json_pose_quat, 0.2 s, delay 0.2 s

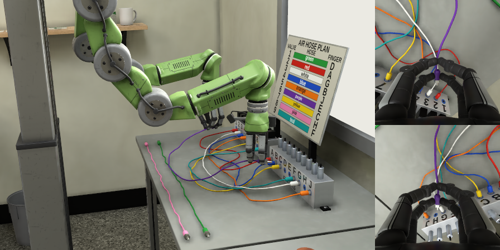R 515 -235 917, -1 0 -100, 47 88 0, 0, tips 19 -6 144, 18 4 144, -18 11 145, -18 -12 145. L 499 230 892, -1 0 -100, -48 88 1, 0, tips 19 7 144, 18 -6 144, -18 -12 145, -18 11 145. Base. Camera 26 -1530 1429, 20 94 -28, 97 -22 -4
{"right": {"position": [0.515, -0.235, 0.917], "rotation": [0.005, -0.241, -0.971, 0.001], "gripper": 0.000, "thumb": [0.019, -0.006, 0.144], "index": [0.018, 0.004, 0.144], "middle": [-0.018, 0.011, 0.145], "ring": [-0.018, -0.012, 0.145]}, "left": {"position": [0.499, 0.230, 0.892], "rotation": [0.004, 0.248, -0.969, -0.002], "gripper": 0.000, "thumb": [0.019, 0.007, 0.144], "index": [0.018, -0.006, 0.144], "middle": [-0.018, -0.012, 0.145], "ring": [-0.018, 0.011, 0.145]}, "base": [0.000, 0.000, 0.000]}

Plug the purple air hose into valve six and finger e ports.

{"right": {"position": [0.561, -0.210, 0.871], "rotation": [0.001, -0.065, -0.998, 0.001], "thumb": [0.018, 0.009, 0.135], "index": [0.018, -0.019, 0.129], "middle": [-0.018, -0.019, 0.129], "ring": [-0.018, 0.018, 0.129]}, "left": {"position": [0.559, 0.173, 0.869], "rotation": [0.003, 0.062, -0.998, 0.000], "thumb": [0.019, -0.010, 0.135], "index": [0.018, 0.018, 0.129], "middle": [-0.018, 0.017, 0.129], "ring": [-0.018, -0.018, 0.129]}}
